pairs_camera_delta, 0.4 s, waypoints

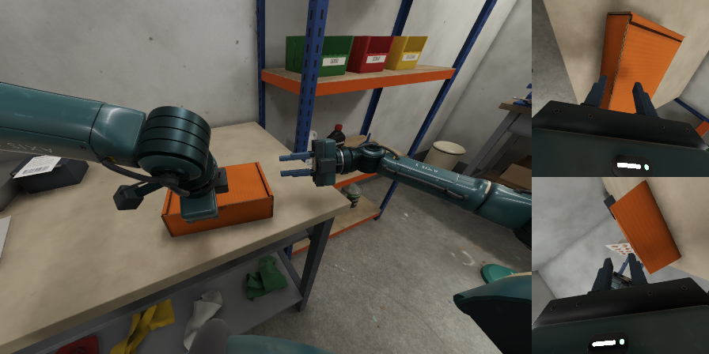R 47 -28 470, -99 9 4, 10 95 29, 28. L -119 48 383, -13 39 91, -21 -91 35, 46. Base. Camera 1214, 0 -80 -60

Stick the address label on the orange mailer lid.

R: position x=+0 y=+0 z=+0 | L: position x=-143 y=-73 z=-14 rotation rx=+10.1 ry=-11.1 rz=+1.2 grip=-9 | base forward=+0 left=+0 turn_left=+0.0
